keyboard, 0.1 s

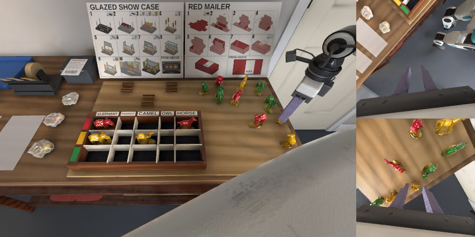R 380 457 371, 0 100 0, 68 0 73, 46. L -455 277 -2, 0 100 0, 80 0 -60, 32. Base. Head -25 53. Camera 518, 0 80 61, 100 0 0

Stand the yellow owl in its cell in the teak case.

R> f1 x40
